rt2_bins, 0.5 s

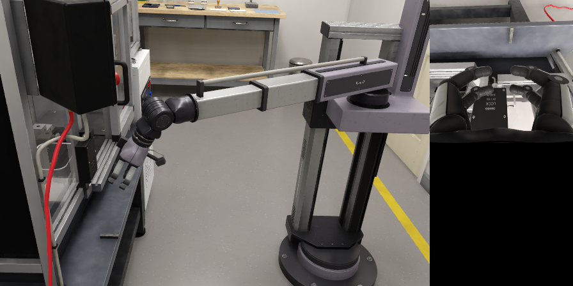R 506 -891 187, 0 -50 -87, 100 0 0, 28, tips 18 -22 131, 18 22 131, -18 22 131, -18 -22 131. Camera 1475 -646 805, -89 3 -45, 2 100 4

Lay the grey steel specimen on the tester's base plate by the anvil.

0 151 121 128 128 129 128 199 128 128 128 128 128 128 128 128 128 128 128 128
